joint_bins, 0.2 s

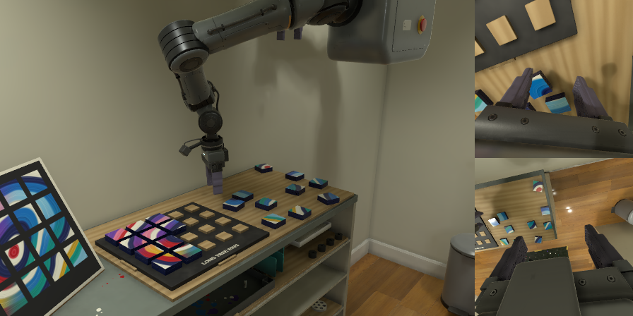R joints 138 33 -116 119 -73 35 172, 407 -157 508, 0 0 -100, 0 -100 0, 94. L joints 61 56 -102 105 -56 -21 12, 349 287 78, -3 -6 -100, 86 -51 1, 64. Torso joints 737. Base. Camera -545 1195 577, 63 -71 -31, -75 -66 1

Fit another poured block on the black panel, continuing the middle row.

128 128 128 128 128 129 128 255 125 102 136 122 121 122 203 174 127 128 128 128
